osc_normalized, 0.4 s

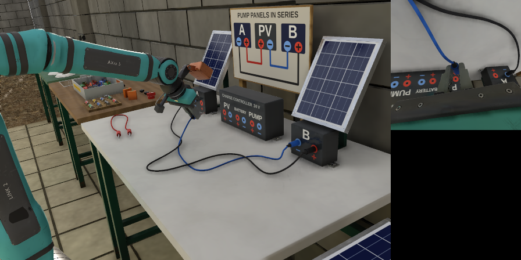R 642 189 75, 53 19 -82, -32 95 1, 15. Camera 116 -856 459, 42 84 -35, 87 -48 -10

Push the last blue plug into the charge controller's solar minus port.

[0.283, -0.075, -0.058, -0.009, -0.008, -0.390, 1.00]
